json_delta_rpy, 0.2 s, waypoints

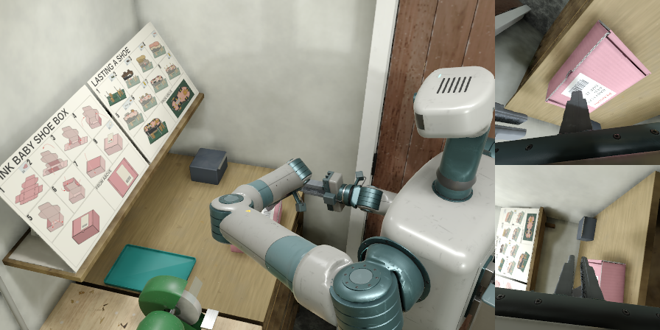R 621 -312 1029, 97 16 -18, -16 -9 -98, 13. L 649 -209 988, 48 -11 -87, 23 97 1, 0. Base. Camera -138 740 2159, 53 -57 -63, -75 -66 -4

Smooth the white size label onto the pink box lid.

{"right": {"rotation": {"roll": -0.3, "pitch": 0.2, "yaw": 0.0}, "grip": 0.42}, "left": {"position": {"x": -6.6, "y": 7.6, "z": 20.0}, "grip": 0.31}, "base": {"forward": -0.3, "left": -0.3, "turn_left": 0.0}}
